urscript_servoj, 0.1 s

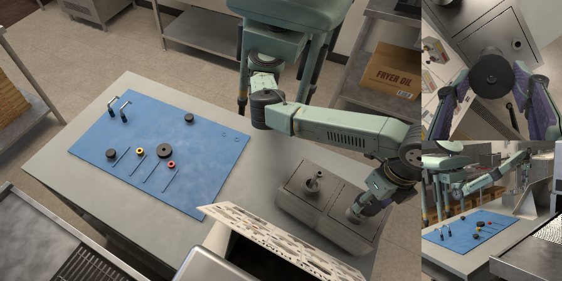R joints -16 117 -78 58 -72 113 -149, 607 441 1107, 0 0 -100, -76 65 0, 56. Torso joints 615. Base. Camera 1031 275 1774, -49 -33 -81, -50 86 -5
servoj([-0.2851, 2.0369, -1.3659, 1.0134, -1.2557, 1.9686, -2.5947])
rq_move(135)
set_torso([0.615])
set_base([0.000, 0.000, 0.0000])

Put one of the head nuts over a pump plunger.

servoj([-0.2724, 2.0269, -1.3639, 1.0368, -1.2550, 1.9580, -2.5859])
rq_move(155)
set_base([0.000, 0.000, -0.0002])
